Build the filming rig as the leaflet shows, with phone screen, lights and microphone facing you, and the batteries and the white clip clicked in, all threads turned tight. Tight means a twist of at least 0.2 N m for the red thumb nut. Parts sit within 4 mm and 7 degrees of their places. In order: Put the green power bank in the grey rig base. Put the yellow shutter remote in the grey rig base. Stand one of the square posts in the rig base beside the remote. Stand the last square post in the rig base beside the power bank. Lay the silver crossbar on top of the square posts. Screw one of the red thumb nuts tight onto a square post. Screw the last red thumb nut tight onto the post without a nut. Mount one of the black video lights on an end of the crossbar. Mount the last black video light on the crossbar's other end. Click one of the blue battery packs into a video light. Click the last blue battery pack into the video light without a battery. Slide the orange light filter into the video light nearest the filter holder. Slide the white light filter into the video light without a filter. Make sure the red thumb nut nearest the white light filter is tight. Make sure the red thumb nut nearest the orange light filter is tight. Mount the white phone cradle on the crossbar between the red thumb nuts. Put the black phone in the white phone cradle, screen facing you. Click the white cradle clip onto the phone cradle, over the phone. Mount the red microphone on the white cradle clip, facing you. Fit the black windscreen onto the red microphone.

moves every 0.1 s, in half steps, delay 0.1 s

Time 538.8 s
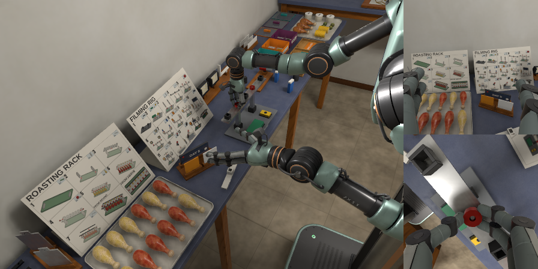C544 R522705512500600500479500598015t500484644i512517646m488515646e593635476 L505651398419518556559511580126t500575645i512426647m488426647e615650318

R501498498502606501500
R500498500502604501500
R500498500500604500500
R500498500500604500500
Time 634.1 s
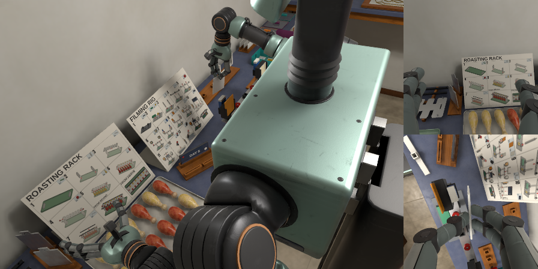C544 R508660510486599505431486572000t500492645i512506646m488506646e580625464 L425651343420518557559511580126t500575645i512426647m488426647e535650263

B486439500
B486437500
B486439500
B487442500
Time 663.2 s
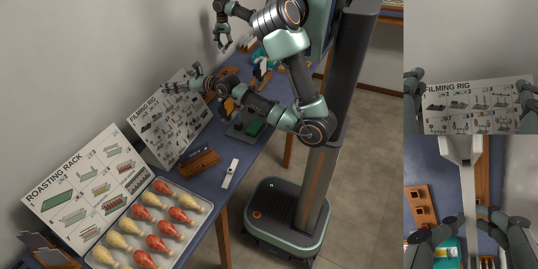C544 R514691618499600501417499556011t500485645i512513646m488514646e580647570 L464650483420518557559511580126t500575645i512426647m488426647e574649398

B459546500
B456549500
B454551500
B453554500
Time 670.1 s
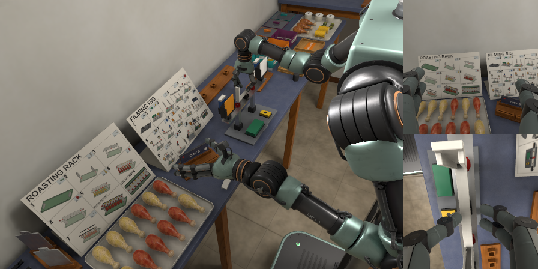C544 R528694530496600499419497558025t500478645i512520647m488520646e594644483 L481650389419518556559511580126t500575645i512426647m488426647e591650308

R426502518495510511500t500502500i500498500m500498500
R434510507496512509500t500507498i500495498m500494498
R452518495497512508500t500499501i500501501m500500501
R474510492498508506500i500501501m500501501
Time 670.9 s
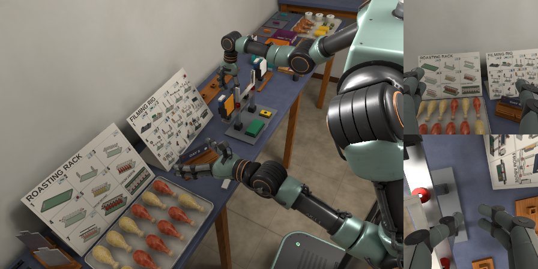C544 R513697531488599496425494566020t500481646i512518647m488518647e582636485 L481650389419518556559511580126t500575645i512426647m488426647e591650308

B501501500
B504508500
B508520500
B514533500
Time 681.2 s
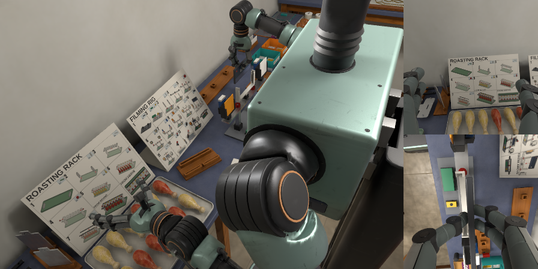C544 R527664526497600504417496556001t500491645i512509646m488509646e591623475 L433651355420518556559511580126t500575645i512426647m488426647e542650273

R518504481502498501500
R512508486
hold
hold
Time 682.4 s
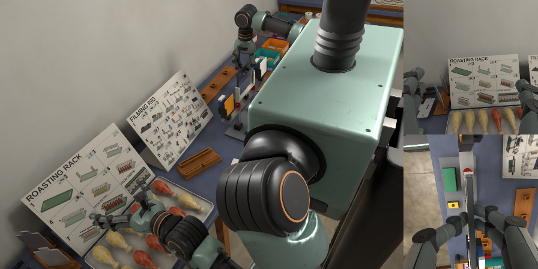C544 R531668523496600505417494555001t500491645i512509646m488509646e597621475 L433650355420518557559511580126t500575645i512426647m488426647e542650273

R501504496
R501504496
R502504497
R502506497
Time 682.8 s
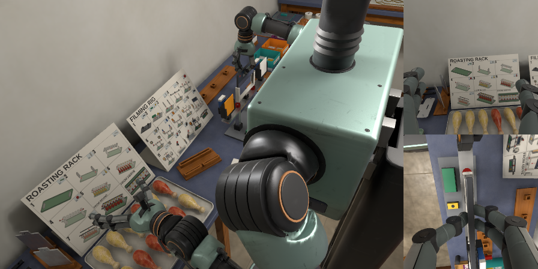C544 R531669523496600505417494556001t500491645i512509646m488509646e597622474 L433651355420518556559511580126t500575645i512426647m488426647e542650273

R500504497
hold
R501498496
hold
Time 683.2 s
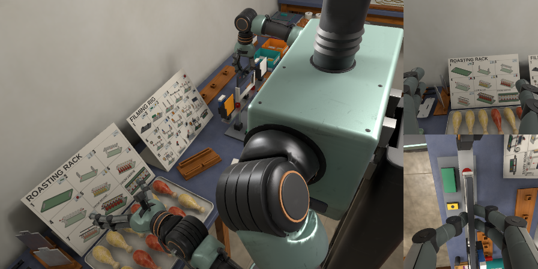C544 R530671523496600505417494556001t500491645i512509646m488509646e597623474 L433651355420518556559511580126t500575645i512426647m488426647e542650273

hold
R502508497
R500524497
R500532497
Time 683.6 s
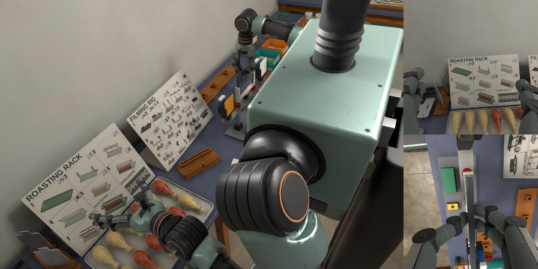C544 R531673523496600505417494556001t500491645i512509646m488509646e596624473 L433650355420518557559511580126t500575645i512426647m488426647e542650273

R500532497
R502532497t500527484m500475486
R502528497
R501524496
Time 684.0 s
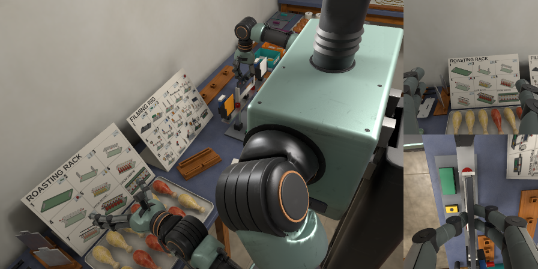C544 R531681523496600505417494556001t500490645i512509646m488509646e595628471 L433651355420518556559511580126t500575645i512426647m488426647e542650273

R500518497
R501512496
R500506497
hold
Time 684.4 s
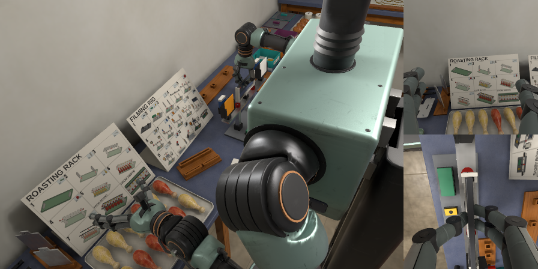C544 R530685523496600505417494556001t500490645i512509646m488509646e594630470 L433651355420518556559511580126t500575645i512426647m488426647e542650273

hold
R502496497
hold
Rt500521488i500482491m500481490
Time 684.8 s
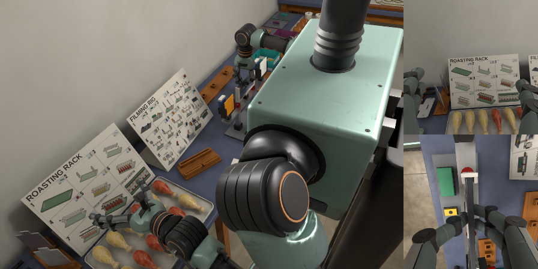C544 R530685523496600505417494556002t500490645i512509646m488509647e594630470 L433651355420518556559511580126t500575645i512426647m488426647e542650273

Rt500507497i500494498m500493498
Rt500499500i500501500m500501500
Rt500498500i500502500m500502500
Rt500497500i500503500m500503500
Rt500497500i500504500m500504500
Rt500495500i500504500m500505500
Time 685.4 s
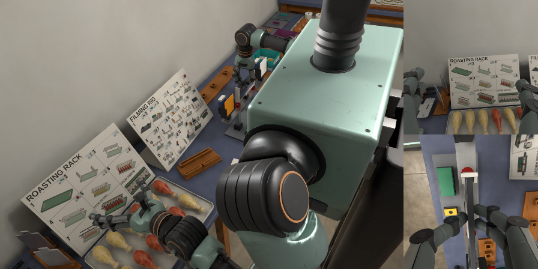C544 R530685523496600505417494556009t500486645i512513646m488513647e594630470 L433651355420518556559511580126t500575645i512426647m488426647e542650273

Rt500497500
Rt500498500i500502500
hold
hold
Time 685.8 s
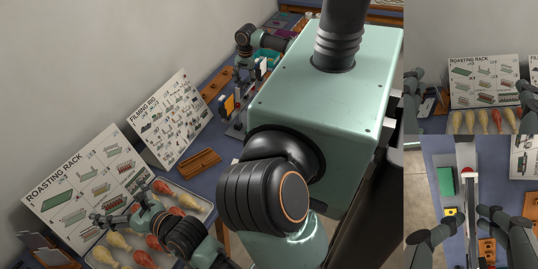C544 R530685523496600505417494556016t500483645i512516647m488517647e594630470 L433651355420518556559511580126t500575645i512426647m488426647e542650273

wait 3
R502496497
R502480497
R501462491499498502500t500495500i500504500m500504499
R505452469496498502500t500490500i500510500m500509499
R510458441493498503500m500509500
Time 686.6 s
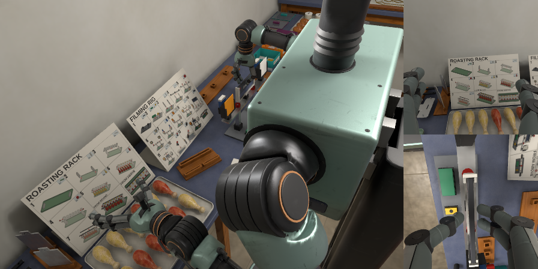C544 R531679521495600504417494555024t500478645i512520647m488520646e598626471 L433651355420518557559511580126t500575645i512426647m488426647e542650273

R514476414490496503500
R513498399487494505500
R506522391484492506500m500501500
R496540394482492505500
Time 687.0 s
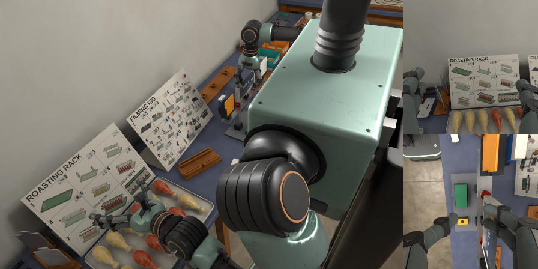C544 R533678501492600496414496552035t500473645i512526647m488526647e610615472 L433650355420518557559511580126t500575645i512426647m488426647e542650273

R488552406485494504500
R482562411487494505500
R477566415487494505500
R474568415487494505500
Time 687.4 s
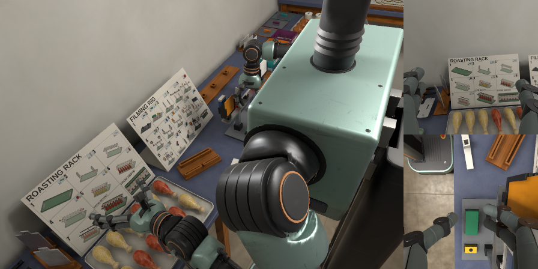C544 R529692482490598484412498548036t500473645i512526647m488526647e610630462 L433651355420518556559511580126t500575645i512426647m488426647e542650273

R471568420488494504500
R467572423488494504500
R463574425489494505500
R460574428489494505500
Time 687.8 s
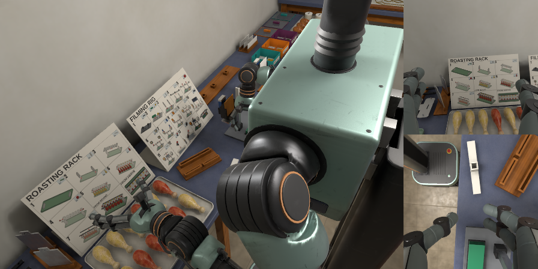C544 R522707465487596475410500544036t500473645i512526647m488526647e601648445 L433650355419518556559511580126t500575645i512426647m488426647e542650273

R458572431489494505500
R455572432489496505500
R458568438489496505500
R465558446491494506500
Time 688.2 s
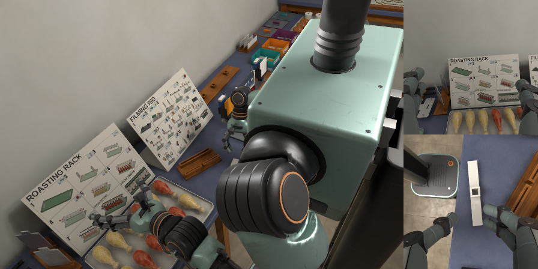C544 R513723451486593466409501541036t500473645i512526647m488526647e589658429 L433651355419518556559511580126t500575645i512426647m488426647e542650273

R470546459491496506500
R481534472492496504500
R490518486
R498504496499500502500
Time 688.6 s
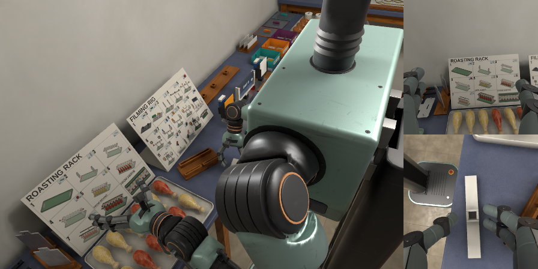C544 R508731444484591461407500538036t500473645i512526647m488526647e582660425 L433651355420518556559511580126t500575645i512426647m488426647e542650273

hold
R503498500
hold
hold
R502498501
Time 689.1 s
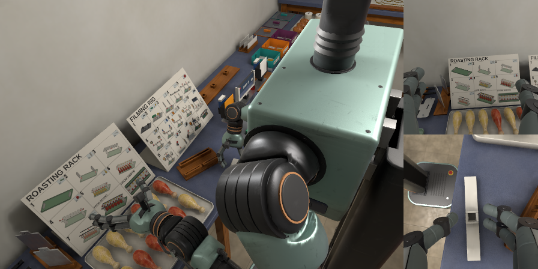C544 R508731444484591461408500538036t500473645i512526647m488526647e583660425 L433651355420518557559511580126t500575645i512426647m488426647e542650273

hold
R502500501
R502500501
hold
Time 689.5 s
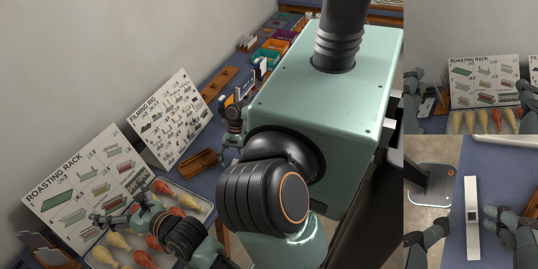C544 R508731444484591461408500538036t500473645i512526647m488526647e582660425 L433651355420518557559511580126t500575645i512426647m488426647e542650273

hold
R500510500
R500522500
R500530500
R500530500t500504500i500496500m500496500
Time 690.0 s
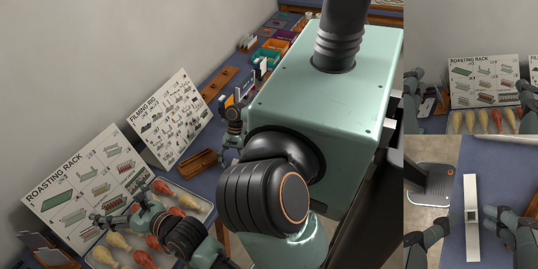C544 R508734445484591461408500538036t500473645i512526647m488526647e581660425 L433651355420518557559511580126t500575645i512426647m488426647e542650273

R500522500t500511500i500488500m500489500
R501514498t500509497i500492498m500493498
R501506498t500501500i500498500m500498500
Rt500501500i500498500m500498500
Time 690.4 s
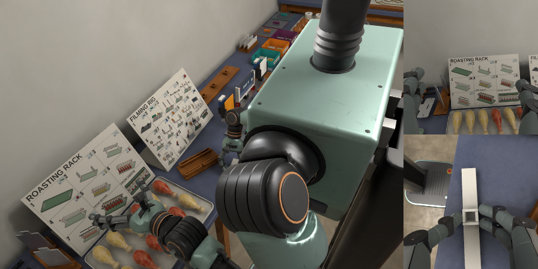C544 R508739445483590461408500538020t500481644i512518646m488519646e579660425 L433651355420518557559511580126t500575645i512426647m488426647e542650273

Rt500517494i500486496m500486496
Rt500532484i500474489m500475489
Rt500536477i500470485m500470485
Rm500471485
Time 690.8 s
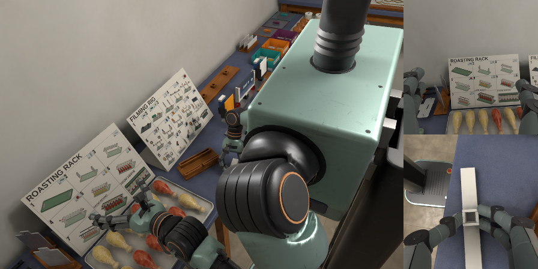C544 R508739445483591461408500538016t500483644i512517646m488517646e579660425 L433651355420518557559511580126t500575645i512426647m488426647e542650273

Rt500535478i500469484m500470485
hold
hold
R505482506
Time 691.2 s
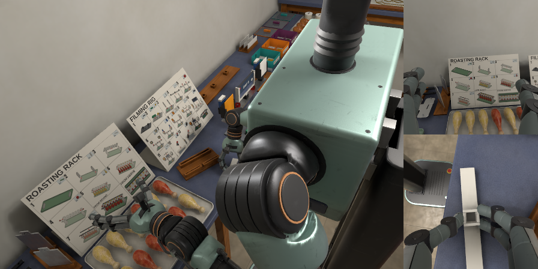C544 R508739445484591461408500538015t500484644i512517646m488517646e579660425 L433651355420518557559511580126t500575645i512426647m488426647e542650273

R511466515
R523454533501502498500
R533446550
R540438565500504500500
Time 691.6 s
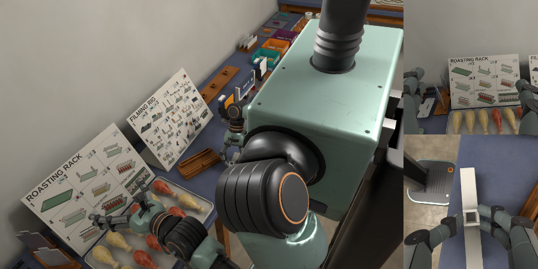C544 R512730452484591462408500539015t500484644i512517646m488517646e585658431 L433651355420518557559511580126t500575645i512426647m488426647e542650273

R545434568498504499500
R548430571498504499500
R549430569500504500500
R549430569501504498500
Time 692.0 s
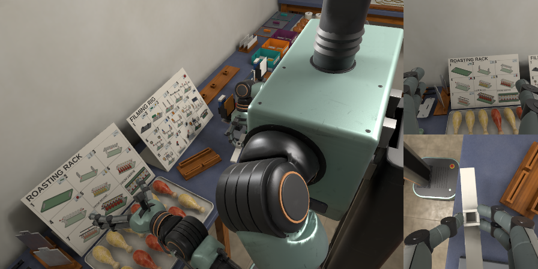C544 R522715467483591462409500542015t500484644i512517646m488517646e597649446 L433651355420518557559511580126t500575645i512426647m488426647e542650273

R549428566501506498500
R545426568500508500500
R541426570500508500500
R536428574502508501500
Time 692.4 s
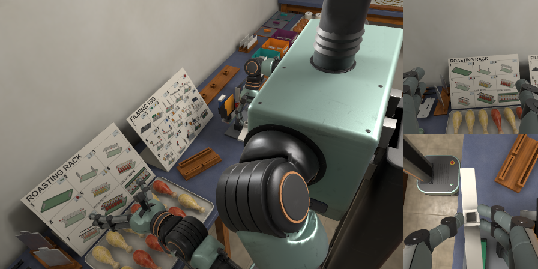C544 R531700482482591463411501546015t500484644i512517646m488517646e607633461 L433650355420518557559511580126t500575645i512426647m488426647e542650273

R529428580502510504500
R521430581500510503500
R515432582500508503500
R512436584502508504500
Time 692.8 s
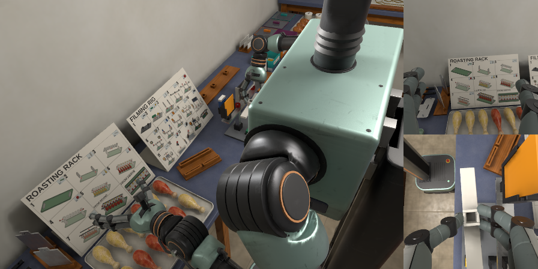C544 R536686500477591466415499552015t500484644i512517646m488517646e610617471 L433650355420518557559511580126t500575645i512426647m488426647e542650273

R512438587502508504500
R511446579500506503500
R510452573500506503500
R508464557
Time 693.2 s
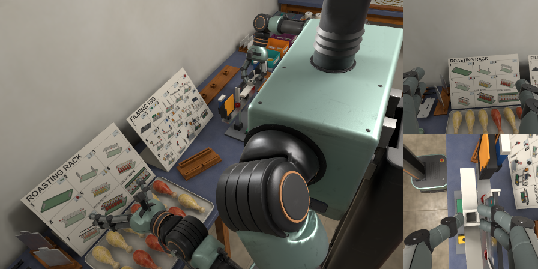C544 R538674518473591467418496557015t500484644i512517646m488517646e604615476 L433651355420518557559511580126t500575645i512426647m488426647e542650273

R506474541502504501500
R503486520
hold
R501496496t500534479m500469484
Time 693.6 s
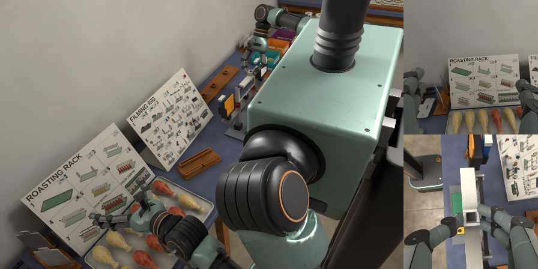C544 R539671524472590468419496558015t500484644i512517646m488517646e600615477 L433651355420518556559511580126t500575645i512426647m488426647e542650273

hold
R498498499
R485502507
R474504513
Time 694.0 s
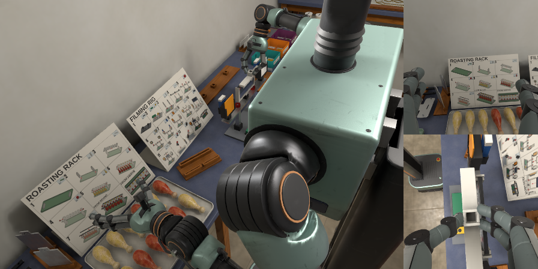C544 R538671525472591468419495558015t500484644i512517646m488517646e597617477 L433650355420518557559511580126t500575645i512426647m488426647e542650273

R474508513
R481512509
R492508501
hold
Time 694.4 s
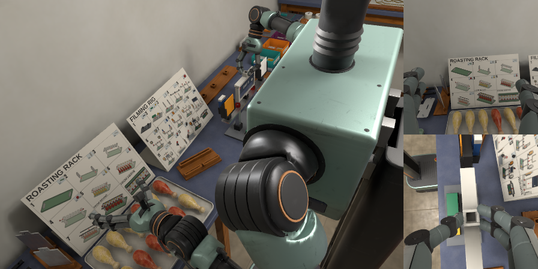C544 R533674528472590468419496558015t500484644i512517646m488517646e589620477 L433651355420518556559511580126t500575645i512426647m488426647e542650273

hold
R502496497
hold
hold
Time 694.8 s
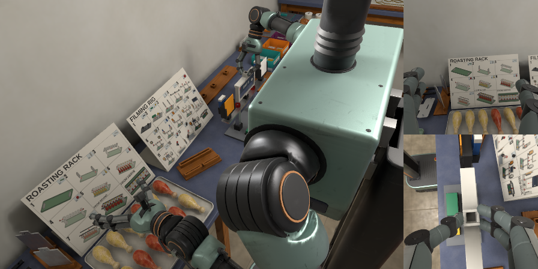C544 R534674528472591468419496558015t500484644i512517646m488517646e589620477 L433650355420518557559511580126t500575645i512426647m488426647e542650273

R498496496
R499496494
R499496494
hold
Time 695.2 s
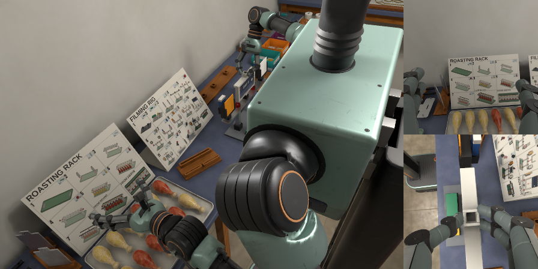C544 R533673527472591468419496558015t500484644i512517646m488517646e590620477 L433651355420518556559511580126t500575645i512426647m488426647e542650273

hold
hold
R502498497
R504502498497500500500
R504504498
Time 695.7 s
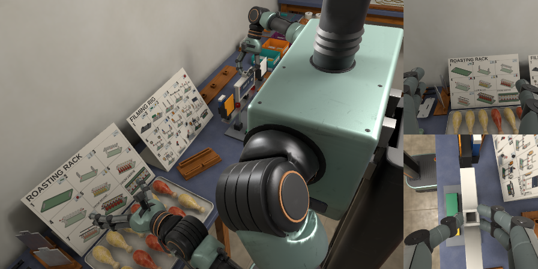C544 R533674527472590467419496558015t500484644i512517646m488517646e589620477 L433651355420518556559511580126t500575645i512426647m488426647e542650273

R502506497t500533480i500468483
R501504496
R500504497
R500504497
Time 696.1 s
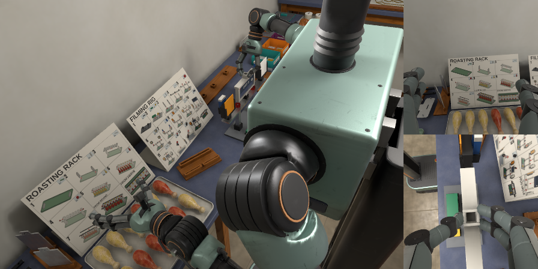C544 R533675528472590467419496558015t500484644i512517646m488517646e588621477 L433650355420518556559511580126t500575645i512426647m488426647e542650273

hold
R502496497
hold
R501498498
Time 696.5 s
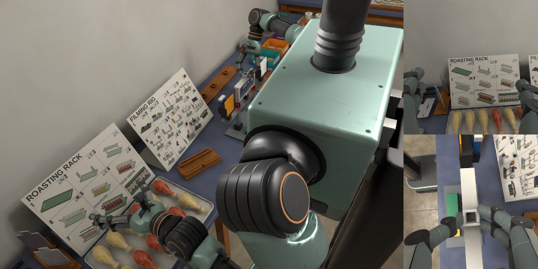C544 R533675527472590467419496558015t500484644i512517646m488517646e588621477 L433651355420518557559511580126t500575645i512426647m488426647e542650273

hold
hold
hold
hold
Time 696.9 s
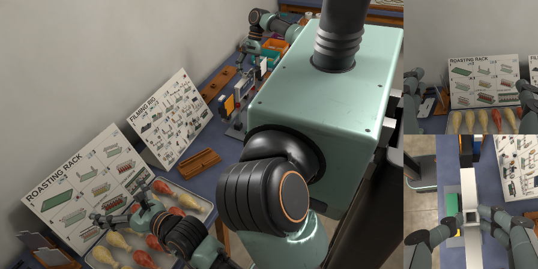C544 R533675527472590467419496558015t500484644i512517646m488517646e588621477 L433651355420518556559511580126t500575645i512426647m488426647e542650273

R500502497
R500506497
R501512496
R502516497
R502520497
